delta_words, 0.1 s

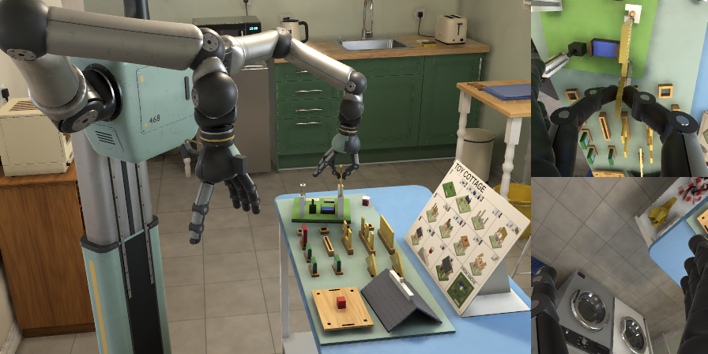R -92 480 948, 0 100 0, 57 0 82, 126, tips 0 -75 145, 23 74 147, 0 74 147, -23 74 147. L 234 752 1789, -12 99 0, 99 12 -9, 0, tips 0 10 144, 23 -77 145, 0 -7 146, -23 -86 142. Base. Camera 1722, -1 39 92, 100 3 0

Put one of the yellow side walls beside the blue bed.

R right 0 tipaway 0 L down 5 tipaway 0t500490495i500500500m500517491r500498499 B500500500
